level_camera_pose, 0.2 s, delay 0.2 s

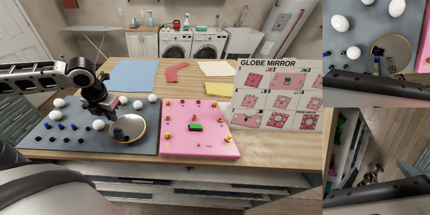R 464 335 -66, 15 98 9, 53 0 -85, 110. L -193 351 320, 5 99 16, 96 0 -29, 12. Base. Head 28 43. Camera 1351, 0 68 73, 100 0 0
R616584234515598509553500415110 L452588330505599516596500471012 B500500500 E500500

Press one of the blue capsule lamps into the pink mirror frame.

R616584233 L477588335509598515586500449000
